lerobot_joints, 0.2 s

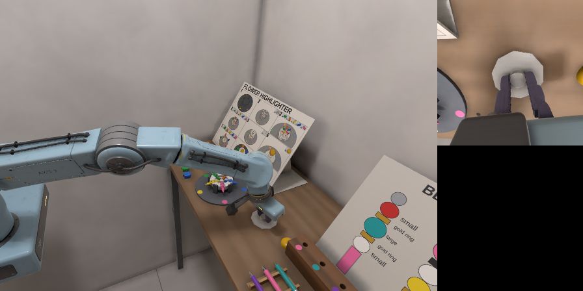R joints 23 73 17 42 -28 62 -43, 785 -208 18, 26 5 -96, 20 -98 0, 22. Torso joints 502. Base. Camera 403 -667 596, 38 77 -51, 90 -43 3
{"j1.pos": 23.2, "j2.pos": 72.9, "j3.pos": 17.1, "j4.pos": 42.0, "j5.pos": -27.5, "j6.pos": 61.9, "j7.pos": -42.7, "grip.pos": 31, "t1.pos": 501.6, "forward.pos": 0.0, "left.pos": 0.0, "turn_left.pos": 0.0}

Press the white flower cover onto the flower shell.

{"j1.pos": 23.2, "j2.pos": 72.9, "j3.pos": 17.1, "j4.pos": 42.0, "j5.pos": -27.5, "j6.pos": 61.9, "j7.pos": -42.7, "grip.pos": 20, "t1.pos": 501.6, "forward.pos": 0.0, "left.pos": 0.0, "turn_left.pos": 0.0}
